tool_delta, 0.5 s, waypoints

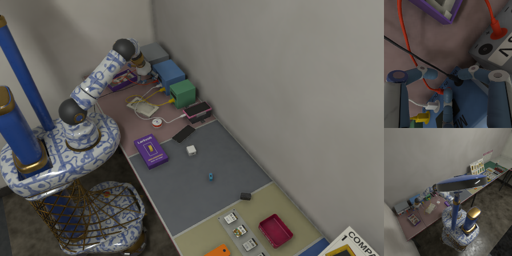R -258 1134 1483, 21 92 32, 72 -37 58, 41, tips 0 -29 133, 25 14 133, -24 14 133. Base. Camera 1180, 0 73 69, 100 0 0

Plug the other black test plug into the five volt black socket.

R530432419510497491498t500502499i498499500m500500500 B500500500
